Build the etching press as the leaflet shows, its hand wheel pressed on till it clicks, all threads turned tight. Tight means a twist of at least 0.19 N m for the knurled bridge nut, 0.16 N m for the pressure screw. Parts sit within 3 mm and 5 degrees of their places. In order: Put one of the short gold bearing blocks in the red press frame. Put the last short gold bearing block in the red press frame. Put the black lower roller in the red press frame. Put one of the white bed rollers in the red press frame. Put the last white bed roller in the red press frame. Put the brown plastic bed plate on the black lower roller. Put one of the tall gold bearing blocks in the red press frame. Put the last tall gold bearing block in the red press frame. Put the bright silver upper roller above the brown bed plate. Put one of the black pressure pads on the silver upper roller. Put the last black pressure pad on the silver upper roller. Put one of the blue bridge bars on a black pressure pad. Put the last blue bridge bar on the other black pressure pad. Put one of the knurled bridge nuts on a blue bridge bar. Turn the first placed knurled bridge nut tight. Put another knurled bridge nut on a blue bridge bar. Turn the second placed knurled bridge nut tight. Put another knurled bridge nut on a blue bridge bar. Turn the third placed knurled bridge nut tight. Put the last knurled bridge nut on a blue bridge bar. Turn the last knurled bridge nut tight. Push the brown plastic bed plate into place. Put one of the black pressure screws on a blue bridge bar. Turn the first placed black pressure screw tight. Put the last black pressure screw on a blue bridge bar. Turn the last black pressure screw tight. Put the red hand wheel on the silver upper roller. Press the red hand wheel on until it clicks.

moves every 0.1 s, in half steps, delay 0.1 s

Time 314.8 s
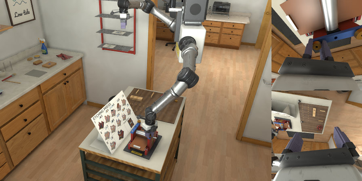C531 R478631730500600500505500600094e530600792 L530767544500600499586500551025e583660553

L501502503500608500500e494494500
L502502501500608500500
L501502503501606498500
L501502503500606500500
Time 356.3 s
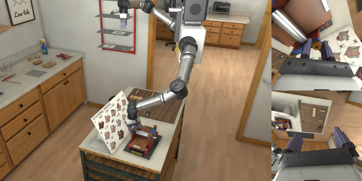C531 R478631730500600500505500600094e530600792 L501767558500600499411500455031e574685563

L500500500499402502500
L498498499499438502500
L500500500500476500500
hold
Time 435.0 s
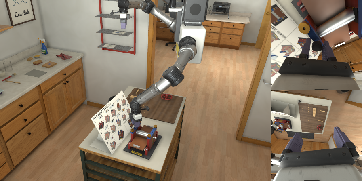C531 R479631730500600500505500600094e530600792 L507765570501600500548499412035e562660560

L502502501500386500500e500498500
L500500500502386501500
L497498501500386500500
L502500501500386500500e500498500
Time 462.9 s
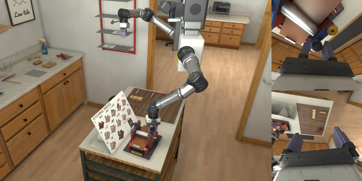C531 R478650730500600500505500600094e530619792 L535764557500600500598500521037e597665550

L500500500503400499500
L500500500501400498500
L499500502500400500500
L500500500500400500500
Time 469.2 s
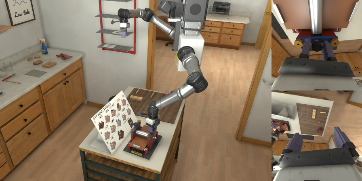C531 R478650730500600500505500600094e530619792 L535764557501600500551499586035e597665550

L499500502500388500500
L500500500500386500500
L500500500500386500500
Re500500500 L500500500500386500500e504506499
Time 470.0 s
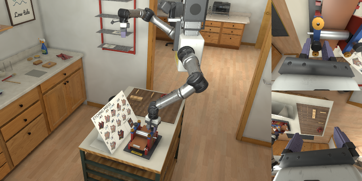C531 R478650730500600500505500600094e530619792 L535764557500600500410500543035e598666550

L497500501500386500500
L500500500500386500500
L500500500500386500500
L500500500500394500500
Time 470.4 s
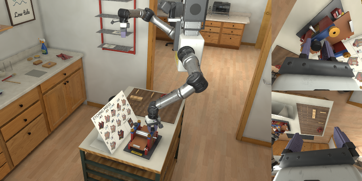C531 R478650730500600500505500600094e530619792 L535764557500600500408500462035e597666550

L500500500500432500500
hold
L500500500500496500500
L500500500500500500465
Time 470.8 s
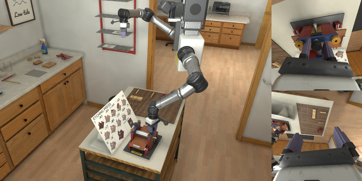C531 R478650730500600500505500600094e530619792 L535764557500600500430500428035e597666550

hold
hold
hold
hold
hold
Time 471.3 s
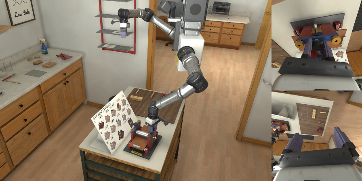C531 R478650730500600500505500600094e530619792 L535764557500600500430500428029e597666550

L498500499500508500500
L498500499500546500500
L498500499500588500500
L498500499500610500500
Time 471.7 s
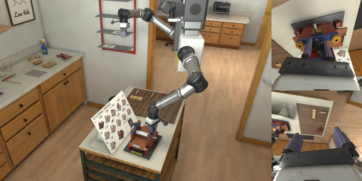C531 R479650730500600500505500600094e530619792 L535764557500600500421500438028e597666550

L498500499500616500500
L498500499500616500500
L498500499500616500500
Re500500500 L498500499500616500500e504506499
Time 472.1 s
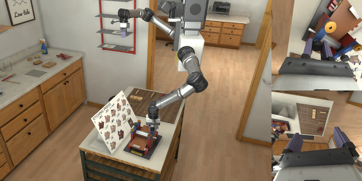C531 R479650730500600500505500600094e530619792 L536764557501600500401501515028e597665550

L496500499500616500500
L496500499500614500500
L496500499499616502500
L496500501499616502500
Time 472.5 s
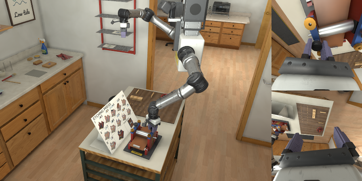C531 R479650730500600500505500600094e530619792 L536764557501600500444500583028e597666550

L496500501499616502500
L496500501502614501500
L496500501502616501500
L496500501501616503500
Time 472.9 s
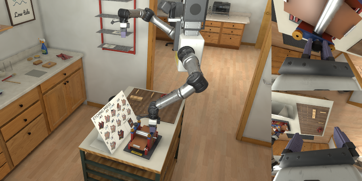C531 R479650730500600500505500600094e530619792 L536764557501600500524500597028e597666550

L495500502501616503500
L495500502500616500500
L497500503500616500500
L497500503502616501500
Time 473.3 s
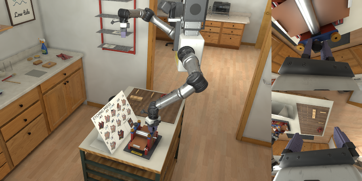C531 R479650730500600500505500600094e530619792 L536764556501600500588499547028e597665550

L497500503502616501500
L497500503502614501500
L497500503502614501500
Re500500500 L499500504502616501500e504506499
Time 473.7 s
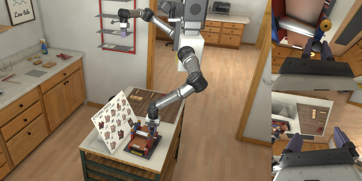C531 R479650730500600500505500600094e530619792 L535764556501600500594499466028e596665550

L499500502499616502500
L499500502499614502500
L499500502502606501510
L499500502502568501506
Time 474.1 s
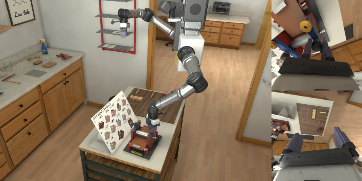C531 R478650730500600500505500600094e530619792 L535765557501600499537499407028e597666550

L499500502500526500500
hold
hold
hold
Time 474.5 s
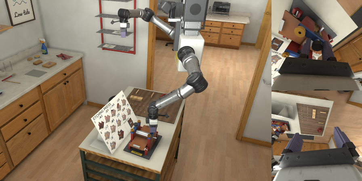C531 R478650730500600500505500600094e530619792 L535765557501600500508500400035e597666550

hold
hold
L500500500500454500500
L500500500500408500500
L500500500500388500500
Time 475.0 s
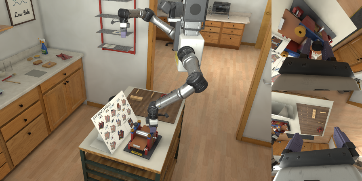C531 R478650730500600500505500600094e530619792 L535765557501600500520500402034e597666550

L500500500500386500500
L500500500500386500500
L500500500500386500500
L500500500500386500500
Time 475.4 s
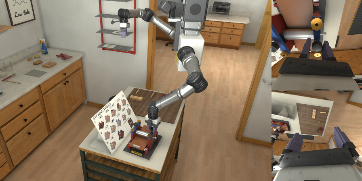C531 R478650730500600500505500600094e530619792 L535765557501600500586499448034e597666550

L500500500500386500500
L500500500500386500500
L500500500500388500500
L500500500500386500500
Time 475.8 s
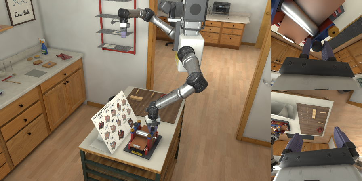C531 R478650730500600500505500600094e530619792 L535765557501600500596499529034e597665550

Re500500500 L500500500500386500500e504506499
L500500500500386500500
L498500499499386502500
L500500500500386500500
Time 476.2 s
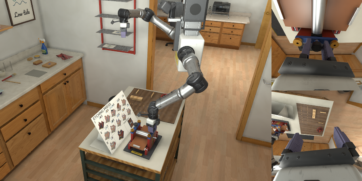C531 R479650730500600500505500600094e530619792 L535765557500600500543500590034e597666550

L500500500500386500500
L500500500500386500500
L500500500500386500500
L500500500500386500500
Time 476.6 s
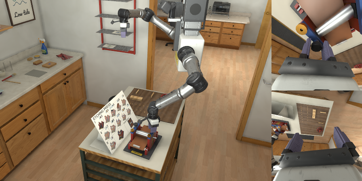C531 R478650730500600500505500600094e530619792 L535765557501600499461501592034e597666550

L500500500500388500500
L500500500500386500500
L500500500500386500500
L500500500500386500500
